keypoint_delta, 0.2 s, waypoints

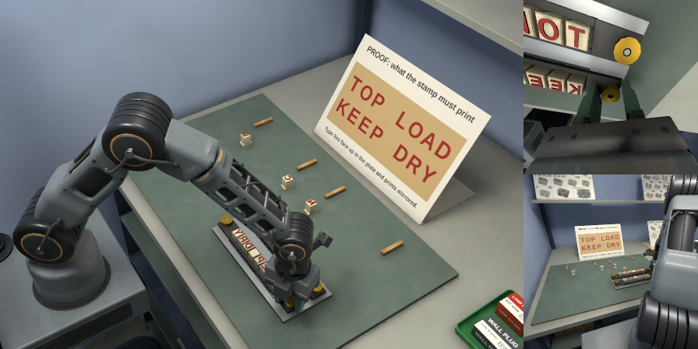R 56 1014 712, 1 100 1, 86 0 -52, 34. Base. Camera 1070, 0 69 73, 100 0 0

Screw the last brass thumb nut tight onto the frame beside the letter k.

R500500501492500476508500521 B500500500
